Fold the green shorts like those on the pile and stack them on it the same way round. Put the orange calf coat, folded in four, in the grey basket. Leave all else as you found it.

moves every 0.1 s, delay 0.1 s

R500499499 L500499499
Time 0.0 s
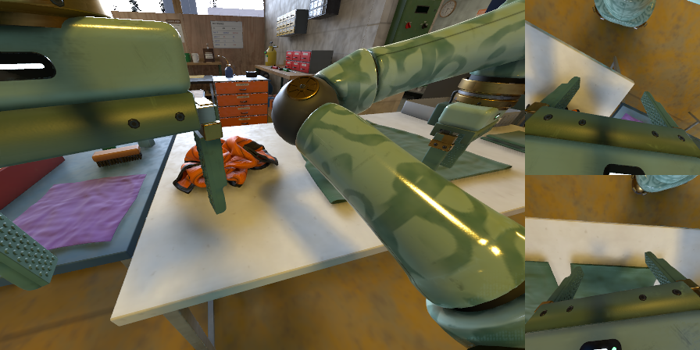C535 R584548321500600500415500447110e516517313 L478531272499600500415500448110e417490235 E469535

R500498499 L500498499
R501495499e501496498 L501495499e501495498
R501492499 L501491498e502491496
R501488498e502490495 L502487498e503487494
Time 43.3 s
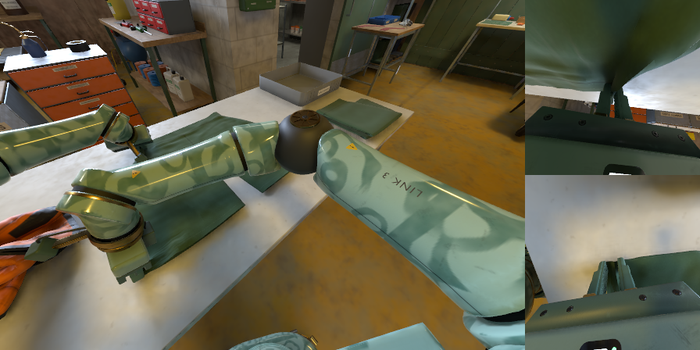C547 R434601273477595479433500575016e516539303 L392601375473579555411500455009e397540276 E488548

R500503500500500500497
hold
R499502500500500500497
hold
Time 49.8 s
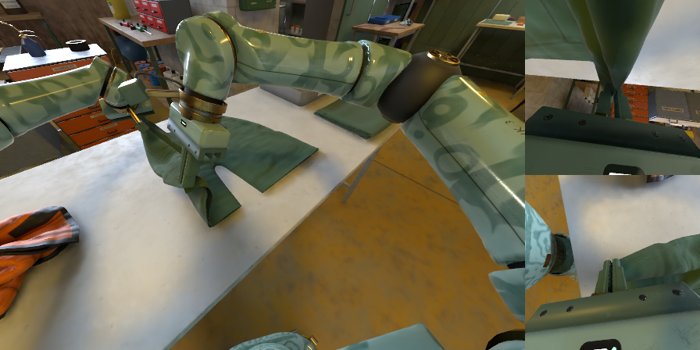C548 R465562302464587467433500574003e556525316 L400580382472579555411500454008e406530281 E488548

R500481500 L501500500
R500477499
R500474499 L502500500
R500473500
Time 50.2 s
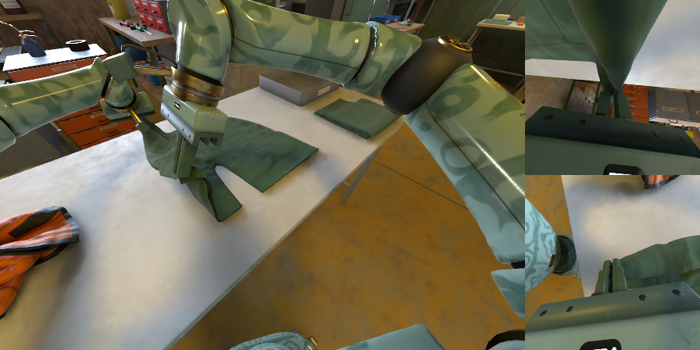C548 R465553302463587467433500574003e556520315 L401580382472579555411500454008e406530281 E488548

R500473500 L501500500500501500500
R500474500500500501500 L501500500
R500479499
R501484499
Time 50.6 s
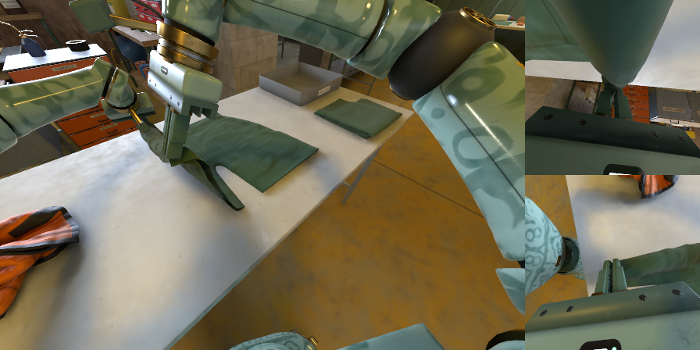C548 R465543302463587467433500574003e555515313 L401581383472579555411500455008e406530281 E488548

R501491499 L501500499
hold
hold
L500499500
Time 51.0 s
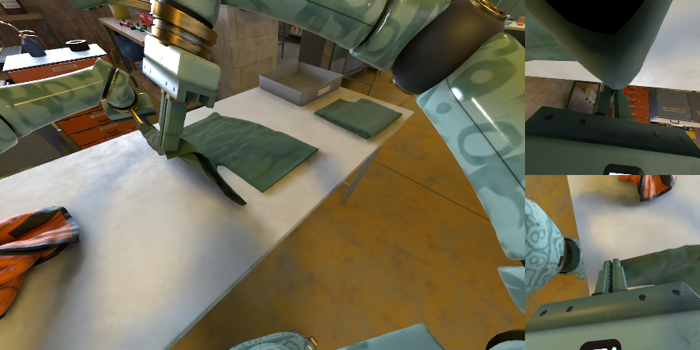C548 R465541302463587467433500574003e555513313 L401581383472579555411500455008e406530281 E488548

hold
R500499499
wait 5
B501498500
B503494500
B506489500
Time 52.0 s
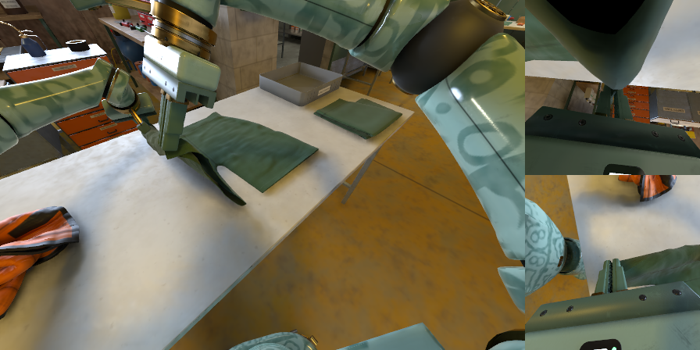C547 R465541302463587467433500574003e555513313 L401581383472579555411500455008e407530281 E488548

B509485500
B511481500
B513478500
B514474500
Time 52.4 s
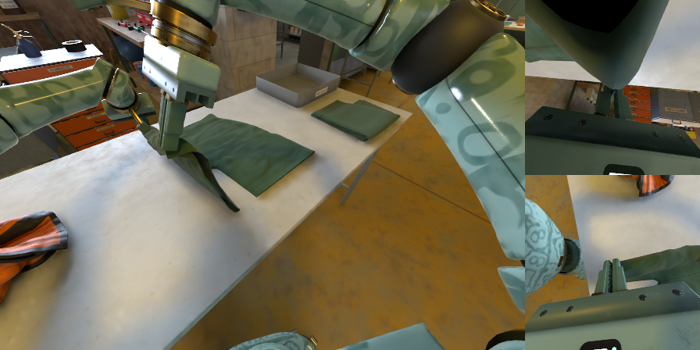C547 R465541302463587467433500574003e556513314 L401581383472579555411500455008e408530282 E488548

B516472500
B517469500
B518468500
B518467500
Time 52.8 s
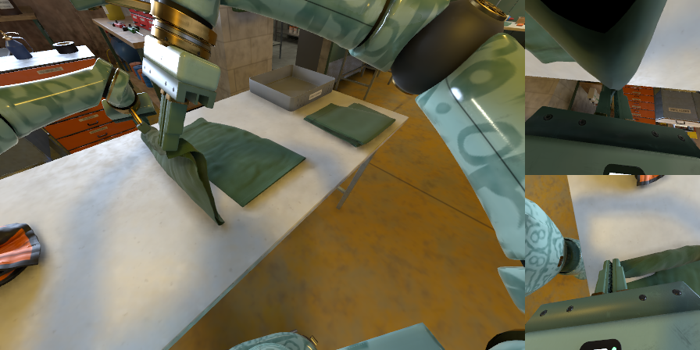C548 R465541302463587467433500574003e556513314 L401581383472579555411500455008e408530282 E488548

B518467500
B518468500
B518469500
B517470500
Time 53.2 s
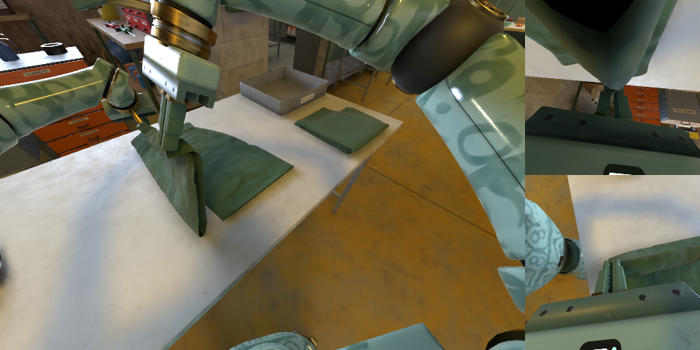C548 R464541302463587467433500574003e554513313 L401581383472579555411500455008e406530281 E488548

B516472500
B514475500
B512479500
B510483500
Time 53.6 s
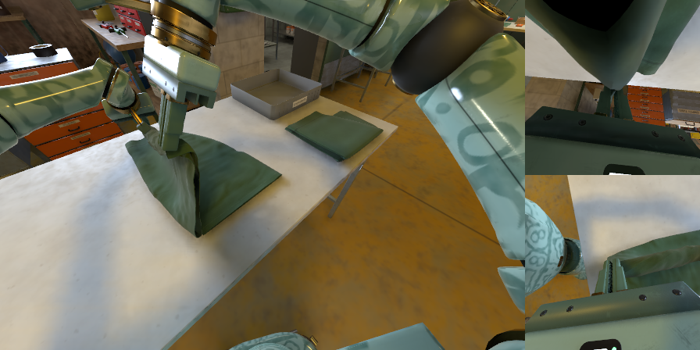C548 R464541302463587467433500574003e555513313 L401581383472579555411500455008e407530282 E488548

B508487500
B505490500
hold
hold
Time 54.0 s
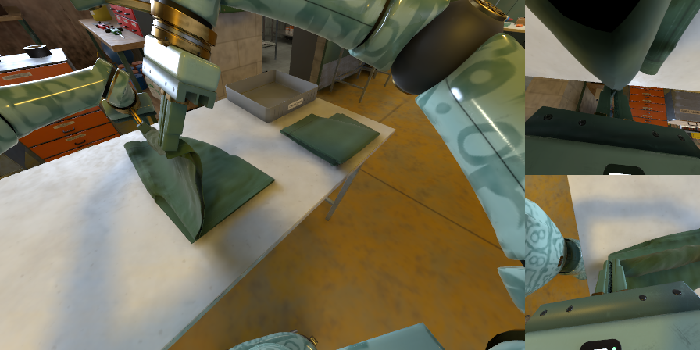C548 R464541302463587466433500574003e554513313 L401581383472579555411500455008e406530281 E488548

hold
hold
hold
hold
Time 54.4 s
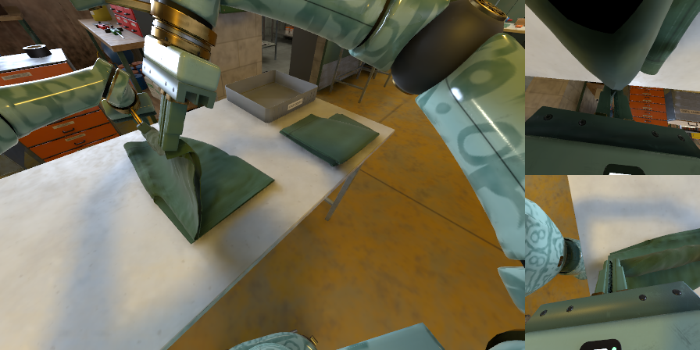C548 R465541302463587467433500574003e554513313 L401581383472579555411500455008e406530281 E488548

hold
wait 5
R504502502 L501500500
R507504506499500501500
R512507510498500502500 L502501501
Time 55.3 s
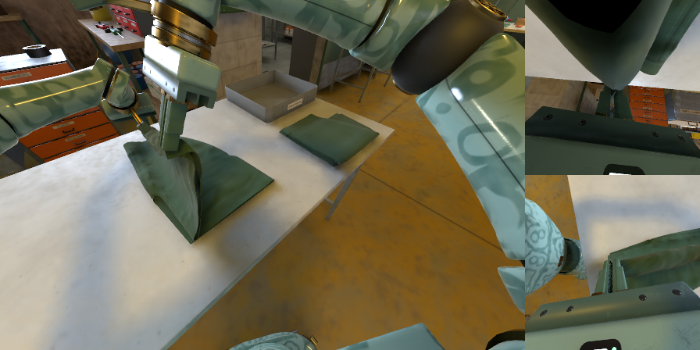C547 R465541302463587467433500574003e555514313 L401581383472579555411500455008e407530281 E488548

R514510512498500503500 L502502502
R516512513498500503500 L502502502
R516512513497500502500 L501502502
R515512513497500502500 L502502502
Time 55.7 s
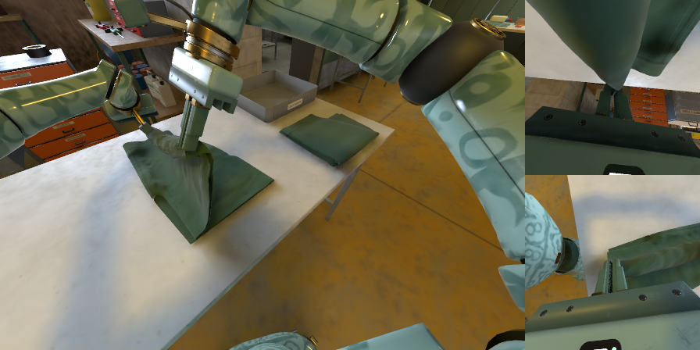C548 R471546308459584464433499574003e563520315 L402582384472579555411500455008e408531282 E488548

R515513513498500502500 L502503502
R515513513498500503500 L502503502
R515513513498500503500 L501502502
R514514512497500503500 L501502502
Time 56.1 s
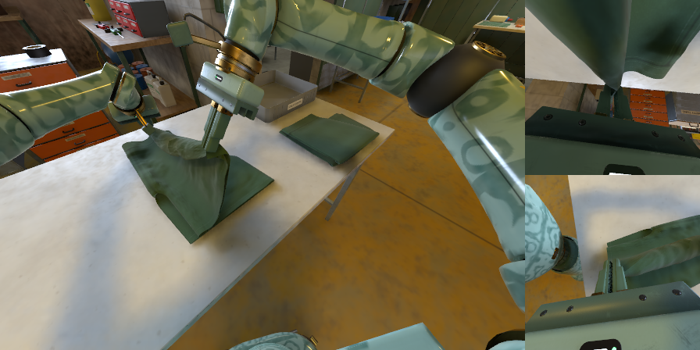C548 R477552314456581461433500574003e570525316 L403584385472579555411500455008e410533283 E488548

R513515512497500502500 L502503501
R513516512498500502500 L502503501
R513516512498500503500 L501503501
R513516512498500503500 L501503501
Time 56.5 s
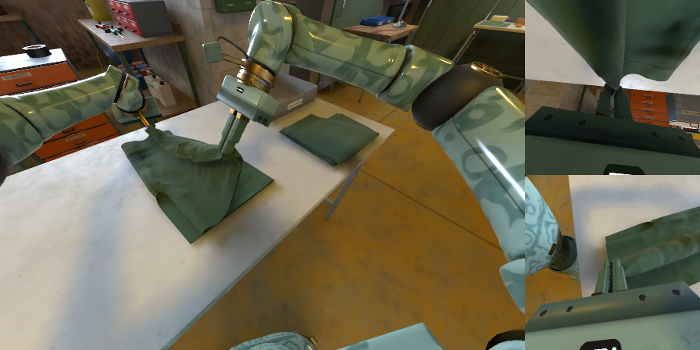C548 R482558319454578458433500574003e573530316 L403585386472579555411500455008e411533284 E488548

R513517511497500503500 L501504501
R512517511497500502500 L501503501
R512518510498500502500 L501503501
R511518510498500502500 L502503501
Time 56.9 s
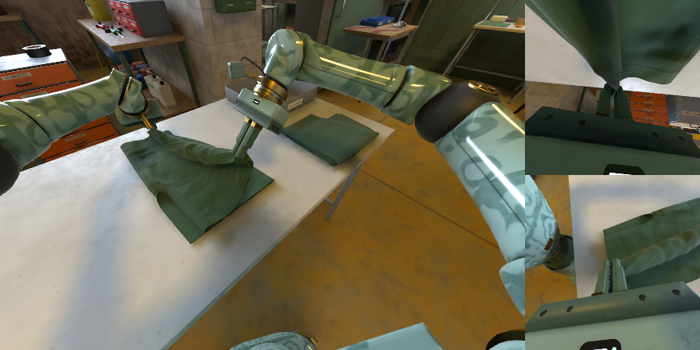C548 R487566325450574454433500574003e578536315 L404587386472579555411500455008e413535284 E488548

R511519510498500503500 L502504500
R511519510498500503500 L501504500
R510519509498500503500 L500504501
R510519509498500502500 L500504501
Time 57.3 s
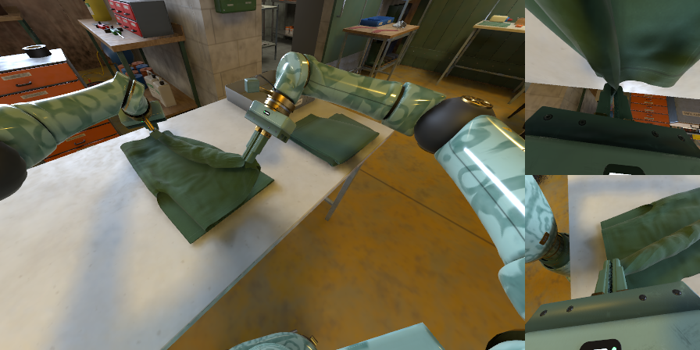C548 R491573329447571453433500574003e581541314 L404589387472579555411500455008e413536285 E488548

R510520509498500502500 L501504500
R509520508498500502500 L501504500
R508520508498500502500 L501503500
R508521508499500502500 L501504500
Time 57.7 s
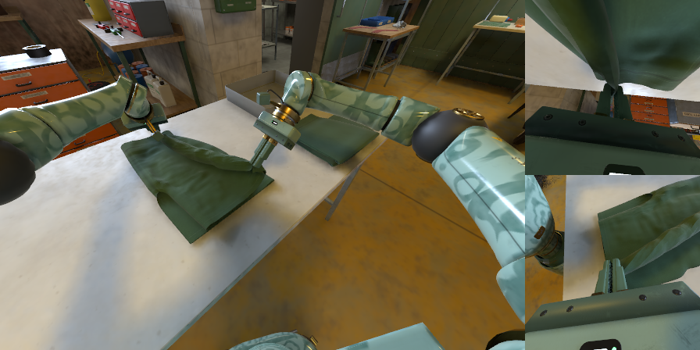C548 R495581333445567450433500574003e582545314 L405591387472579555411500455008e414537285 E488548

R508522507498500502500 L501504500
R508522507498500502500 L501504500
R507521506498500502500 L500504500
R506517505499500502500 L500504500
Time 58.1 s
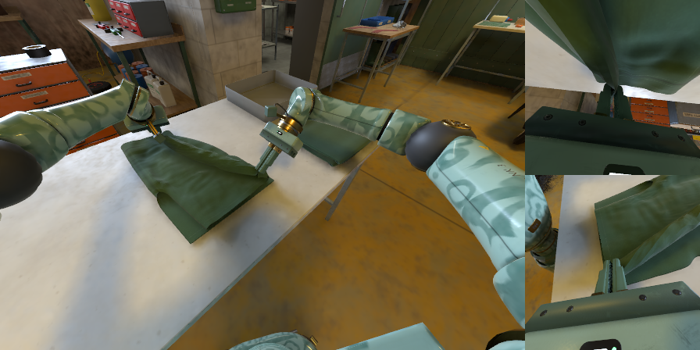C548 R499591336443564448433500574003e581550313 L405593388472579555411500455008e415539286 E488548

R504512503
R502506502500500501500
R501502500 L499499499
hold
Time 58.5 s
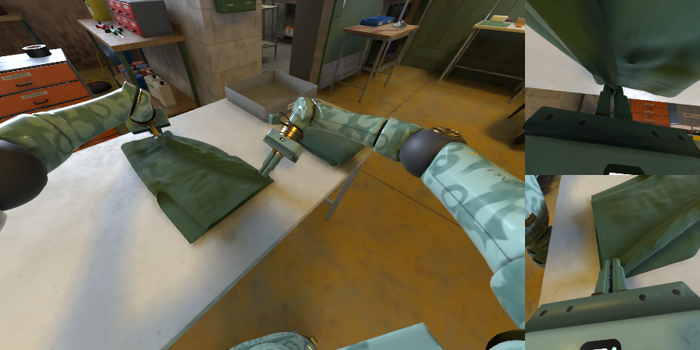C548 R500596338441562448433500574003e580553313 L405594388472579555411500455008e416540286 E488548

hold
R501499499500500500516 L500500500500500500512
hold
R500499499
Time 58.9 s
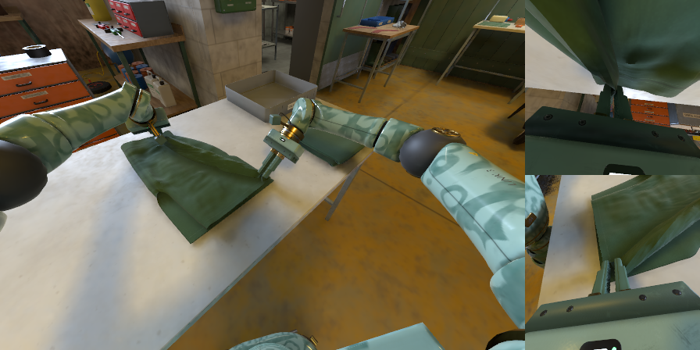C547 R500596338441562448433500574020e580553313 L405594388472579555411500455014e416540286 E488548

hold
hold
hold
hold
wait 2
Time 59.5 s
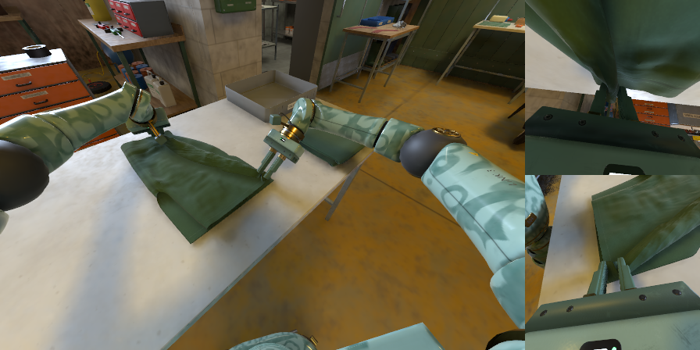C548 R500596338441561447433500574019e580553313 L405594388472579555411500455020e416540286 E488548

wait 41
R500500500500500500520 L500499499500500500520
hold
hold
R500499499
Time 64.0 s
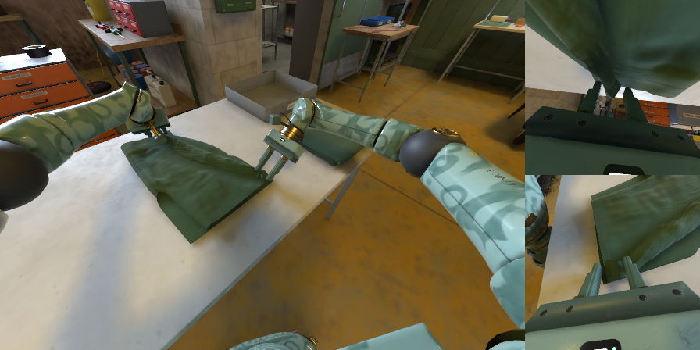C548 R500596338441561447433500574039e580553313 L405594388472579555411500455040e416540286 E488548

R500499499500500500505 L500499499500500500505
hold
R501499500500500500504 L501498500500500500503
R505498503 L503497502
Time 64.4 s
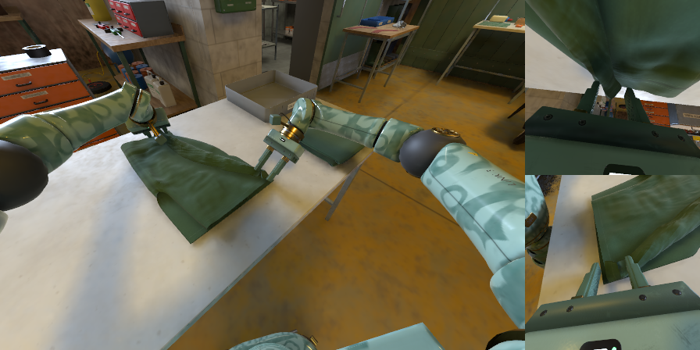C548 R500596338441561447433500574048e580553313 L405594388472579555411500455048e416540286 E488548

R509495506500500499506 L506494504501500500507
R513489510 L508488504
R515482512500499500505 L508482502500499500505
R515478512 L507478499
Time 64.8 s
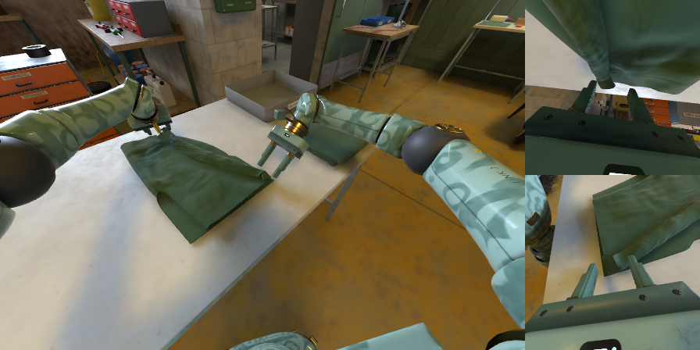C548 R505592342442562447433500574059e581550313 L408590389472579555411500454060e419538287 E488548

R513477510501500498500 L506477496499500500500
R510477508505500494500 L504477491497500498500
R508478507508500491500 L504479486495500497500
R507479506509500490500 L503479482495500497500
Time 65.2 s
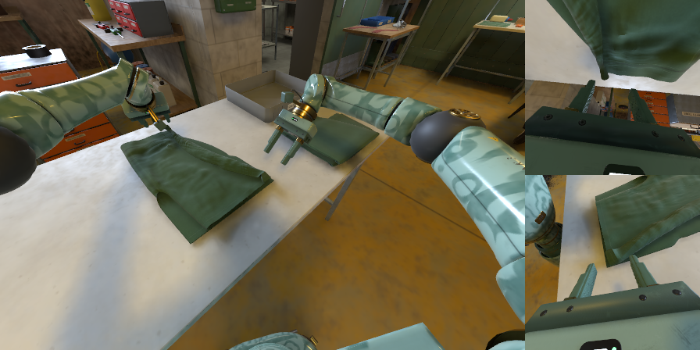C548 R509584346445567450433500574059e581545314 L409582387473581552411500454060e418533286 E488548

R506480506508500491500 L503480479495500497500
R505479505508500492500 L503481476495500497500
R504479505507500492500 L503481475495500497500
R504479504506500493500 L503481475496500498500
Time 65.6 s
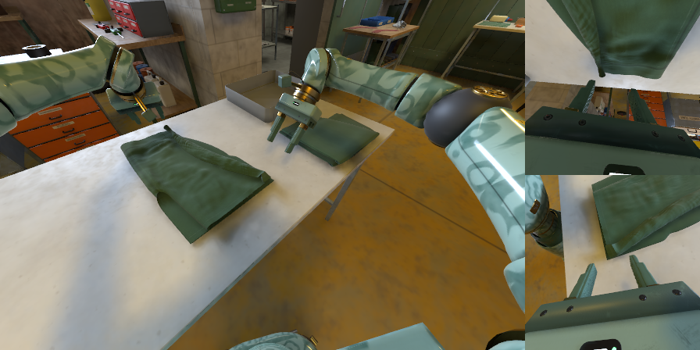C548 R512575349455580459433500574059e582534314 L411573377477586546411500454060e408523281 E488548

R503480504506500494500 L503482475496500498500
R503481503506500494500 L502483475496500498500
R503480503505500494500 L502482475496500498500
R503480503505500494500 L502482475496500498500
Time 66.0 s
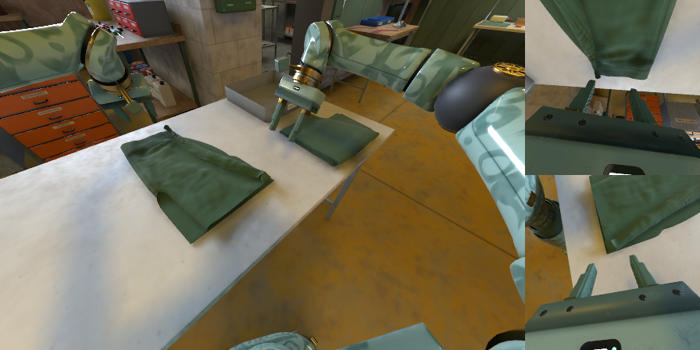C548 R513567350463586466433500574059e580527314 L412566367479588541411500454060e401516275 E488548

R503480503505500494500 L502483476497500498500
R502484502504500495500 L502486480497500499500
R501488501503500497500 L501489485498500499500
R501494501 L501494492
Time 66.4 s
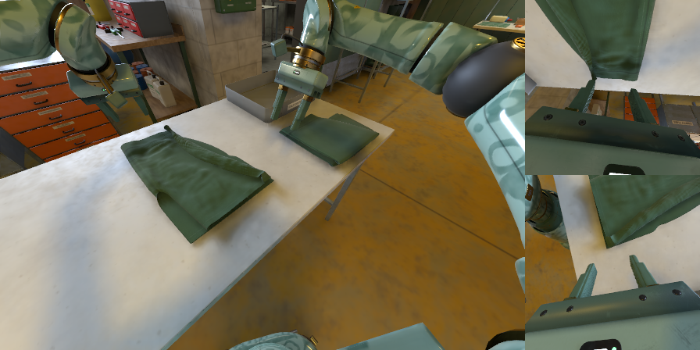C547 R514561351468590471433501574059e579522314 L413561359480590538411500454060e398512271 E488548

hold
hold
hold
B500499501
B502495508
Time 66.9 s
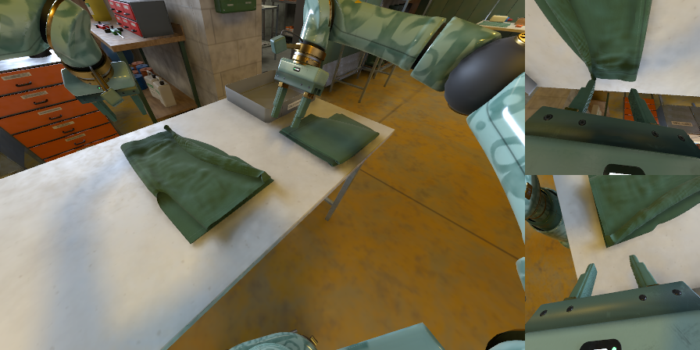C548 R514560352469591471433500574059e579521313 L412560358481590538411500454060e397511270 E488548

B505487520
B508476535
B512467549
B515459561
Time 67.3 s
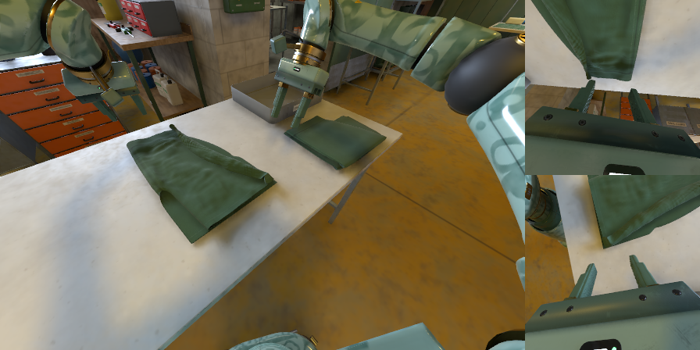C547 R514560352469591472433500574059e579521313 L413560358481590538411500454060e397511270 E488548

B518454570
B519451575
B519450576
B519450575
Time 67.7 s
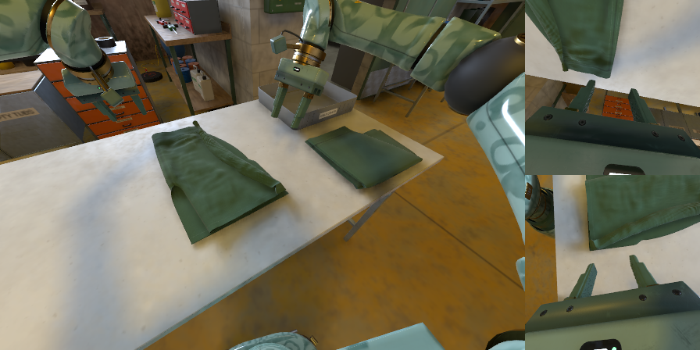C547 R514560352469591471433500574059e579521313 L412560358481590538411500454060e397511270 E488548

B518454570
B516460561
B513466551
B509474538
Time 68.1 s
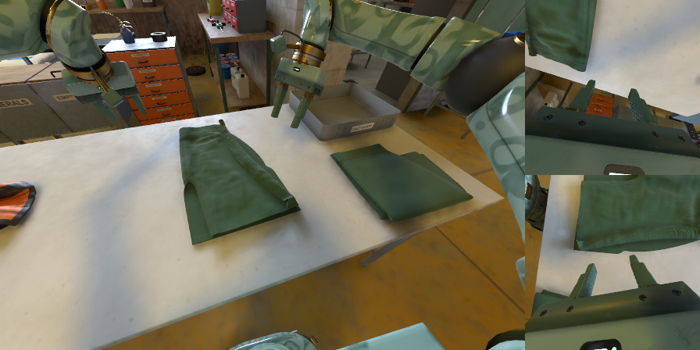C548 R514560352469591471433500574059e578521313 L412560358481590538411500454060e396511270 E488548

B505484523
hold
hold
hold
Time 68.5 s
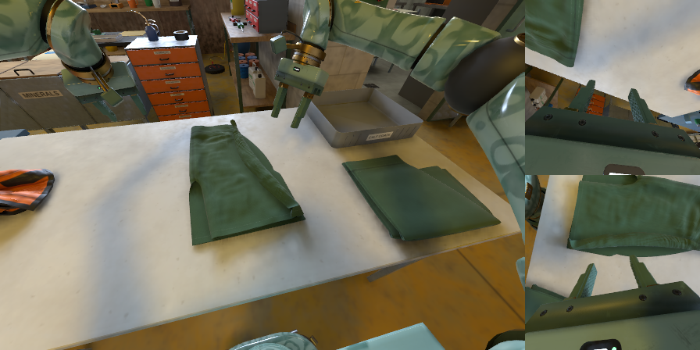C548 R514560352469591471433500574059e579521313 L412560358481590538411500454060e397511270 E488548

hold
hold
hold
hold
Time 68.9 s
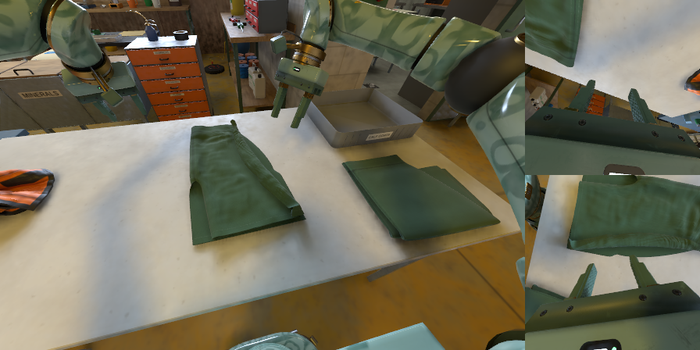C548 R514560352469591471433500574059e579521313 L413560358481590538411500454060e397511270 E488548

E501502
E505510
E509517
E509517
hold
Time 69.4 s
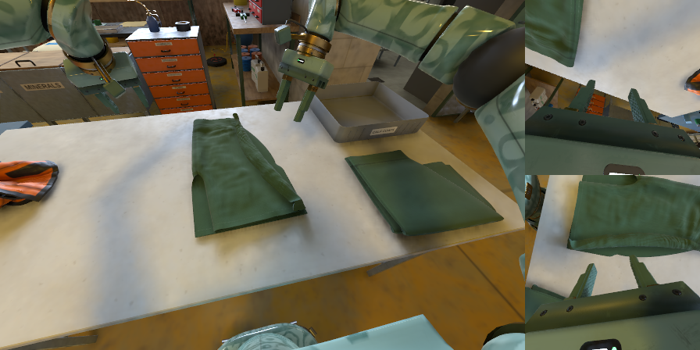C550 R517559352468591472435500576059e580520312 L415559361481590538410500456060e398511273 E489550

hold
hold
hold
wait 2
R495503498501501499503
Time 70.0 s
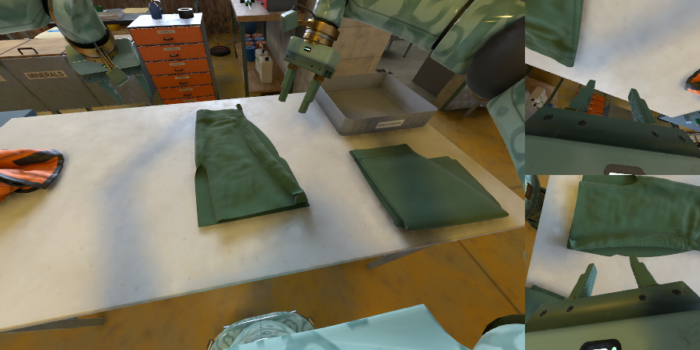C551 R518559352468591473436500577059e582520311 L417559362482590539410500457060e398510274 E490552

R490508497502501498510
R483514495503502496500
R479517494504503495506
R477519493505504494500
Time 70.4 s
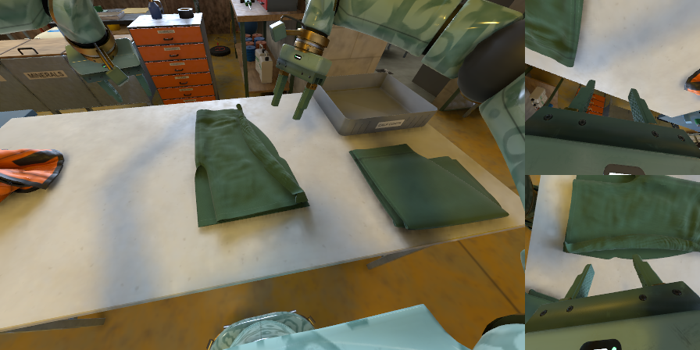C551 R512564350472593477438501579075e579521312 L417559362482590539410500457060e398510274 E490552

R477519494505504494508
R478520494505504494500
R478520494505504494509
R479521494505505493500
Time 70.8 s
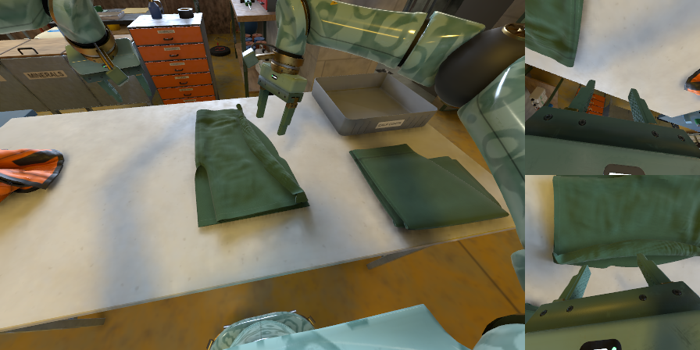C551 R504572348478596484442501582093e575523314 L417559362482590539410500457060e398510274 E490552

R481522495506505492507
R485523495506505492500
R488525496506504493500
R490527496
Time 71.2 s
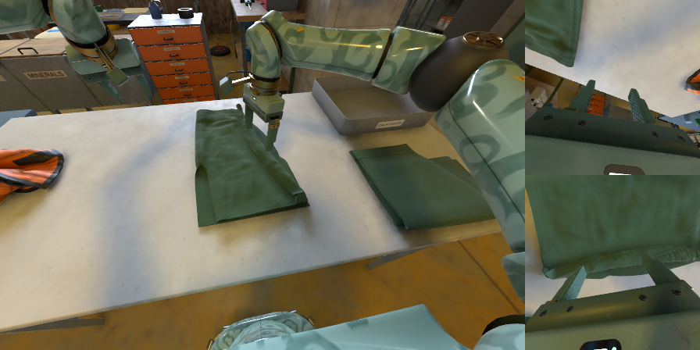C551 R496583346490599494449500586099e566526315 L417559362482590539410500457060e398510275 E490552

R492528496
R495524497
R498518498500500500500
R499509499
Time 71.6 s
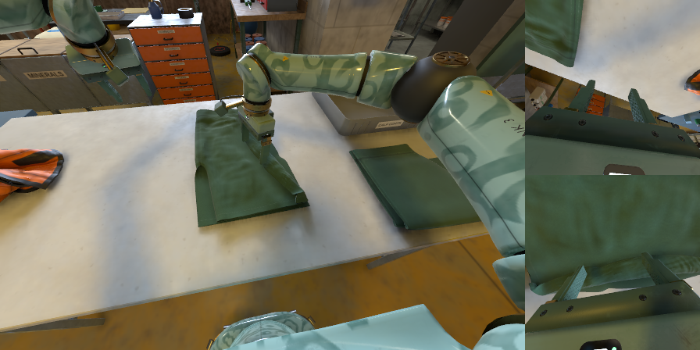C551 R494592345491599495449500586099e563531315 L417559362482590539410500457060e398510274 E490552

hold
R500499499
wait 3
R500500500
R500502499
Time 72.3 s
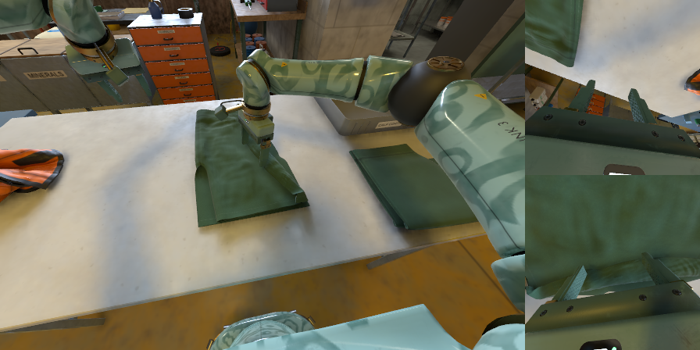C551 R493594345491599495450500586099e563532316 L417559362482590539410500457060e398510274 E490552

R500503499
R500503499
R500503500
R500503500
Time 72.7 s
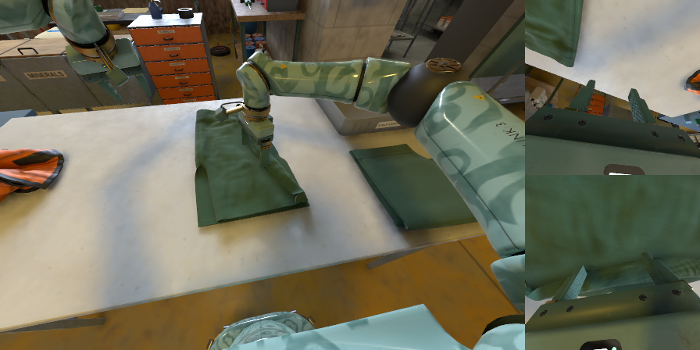C551 R493595345491599495450500586099e563533316 L417559362482590539410500457060e398510274 E490552

R500503499
R500503499
R500503499
R500502500
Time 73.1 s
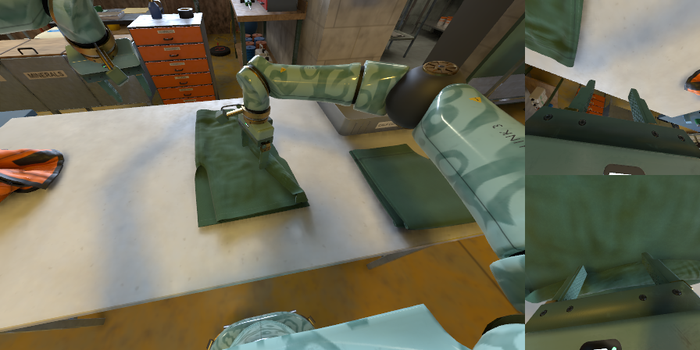C551 R493597345491599495450500586099e563534316 L417559362482590539410500457060e398510275 E490552

R500502499
R500502499
R501503499
R501503500
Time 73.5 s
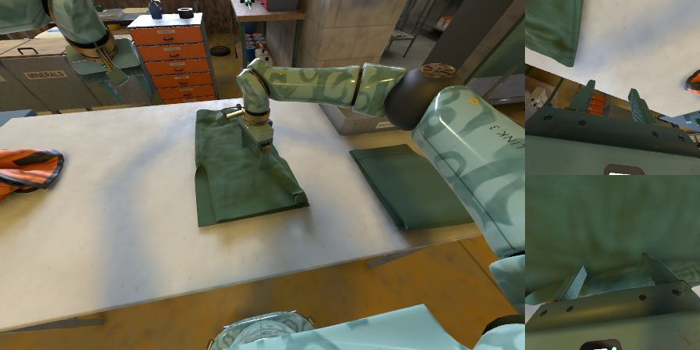C551 R493598345491599495450500586099e563535316 L417559362482590539410500457060e398510275 E490552

R500503500
R500502500
R500502499
R500502499
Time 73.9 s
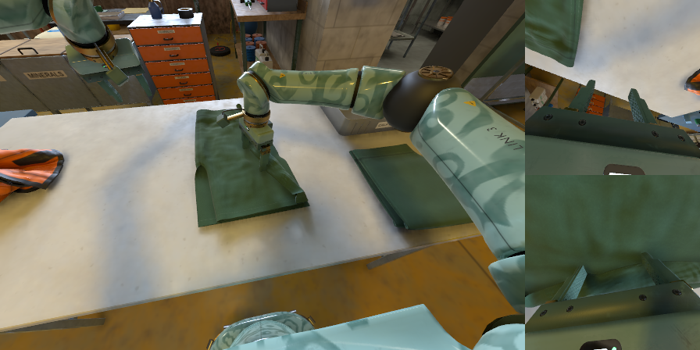C551 R493599345491599495450500586099e563536316 L417559362482590539410500457060e398510275 E490552

R500502499
R500499500
hold
hold
